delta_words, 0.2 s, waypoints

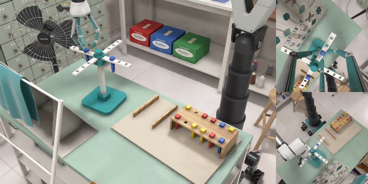R -243 624 1146, 0 100 0, 53 0 85, 37, tips 0 -23 199, 22 13 200, -21 13 200. Base. Camera 907, -2 61 79, 100 2 0

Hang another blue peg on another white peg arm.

R right 41 up 37 near 22 tipaway 0 open 2t500499500i501500500m499500500 B500500500
